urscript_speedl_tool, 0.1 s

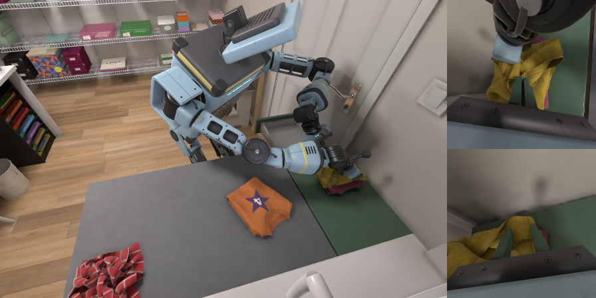R 577 721 545, 74 65 16, 21 0 -98, 37. L 448 676 611, 54 75 -38, -84 51 -18, 3. Base. Camera 1553, 0 73 69, 100 0 0

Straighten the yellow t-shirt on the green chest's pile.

speedl(in_tool([-0.012, -0.001, 0.015, 0.00, 0.00, 0.00]), a=5) # right
rq_move(170) # right
speedl(in_tool([0.000, 0.000, 0.000, 0.00, 0.00, 0.00]), a=5) # left
rq_move(255) # left
set_base([0.000, 0.000, 0.00])
